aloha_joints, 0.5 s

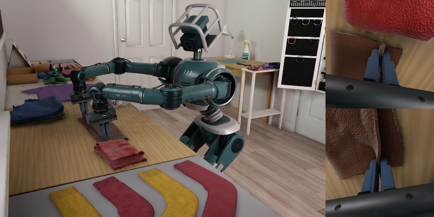R joints 97 31 -100 63 101 -93 -59, 568 -239 828, -12 -1 -99, 99 0 -12, 6. L joints 92 17 -90 59 95 -97 -47, 563 113 829, -12 2 -99, 99 1 -12, 6. Torso joints 244. Base. Camera 904 1275 1337, -45 -84 -30, -88 47 1
[1.600, 0.289, -1.563, 1.036, 1.653, -1.695, -0.814, 0.05, 1.687, 0.545, -1.738, 1.095, 1.755, -1.628, -1.031, 0.05, 0.244, 0.000, 0.000, 0.000]

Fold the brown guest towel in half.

[1.596, 0.283, -1.564, 1.020, 1.650, -1.692, -0.823, 0.06, 1.682, 0.542, -1.737, 1.086, 1.752, -1.623, -1.036, 0.19, 0.244, 0.000, 0.000, 0.000]
